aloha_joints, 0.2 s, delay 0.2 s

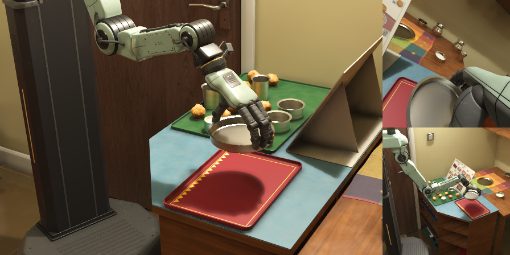R joints -7 23 86 0 -71 0, 724 95 144, 0 0 -100, 99 12 0, 115, tips 20 -30 139, 27 141 140, 6 140 141, -16 135 140. Torso joints 728. Camera 1797 -844 861, -72 53 -44, 60 80 -3
[-0.115, 0.396, 1.494, 0.006, -1.246, -0.003, 1.00, 0.020, -0.030, 0.139, 0.027, 0.141, 0.140, 0.006, 0.140, 0.141, -0.016, 0.135, 0.140, 0.728]

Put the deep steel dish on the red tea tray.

[-0.074, 0.393, 1.289, 0.019, -1.034, -0.040, 1.00, 0.019, -0.017, 0.144, 0.026, 0.119, 0.147, 0.005, 0.130, 0.144, -0.016, 0.136, 0.140, 0.728]
